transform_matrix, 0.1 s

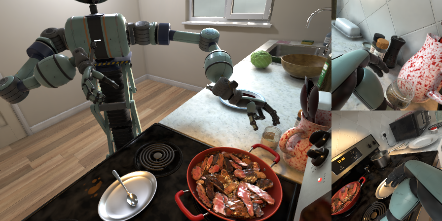R 485 81 227, 36 78 -51, 91 -42 0, 79, tips 15 0 125, 21 94 126, 4 94 125, -12 94 122. L 600 654 77, 78 15 -61, 19 -98 0, 75, tips 15 -1 124, 24 -92 125, 6 -92 125, -10 -41 66. Camera 1143 236 518, -85 7 -52, 11 99 -6
right matrix: 0.220 0.905 0.363 0.485 0.464 -0.425 0.777 0.081 0.858 -0.002 -0.513 0.227; gripper: 0.079; thumb: 0.015 0.000 0.125; index: 0.021 0.094 0.126; middle: 0.004 0.094 0.125; ring: -0.012 0.094 0.122
left matrix: 0.599 0.188 0.779 0.600 0.118 -0.982 0.147 0.654 0.792 0.004 -0.610 0.077; gripper: 0.075; thumb: 0.015 -0.001 0.124; index: 0.024 -0.092 0.125; middle: 0.006 -0.092 0.125; ring: -0.010 -0.041 0.066

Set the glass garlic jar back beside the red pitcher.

right matrix: 0.220 0.905 0.364 0.485 0.464 -0.425 0.777 0.081 0.858 -0.002 -0.513 0.227; thumb: 0.015 -0.001 0.125
left matrix: 0.599 0.186 0.779 0.571 0.118 -0.983 0.144 0.648 0.792 0.005 -0.611 0.102; gripper: 0.076; middle: 0.006 -0.093 0.125
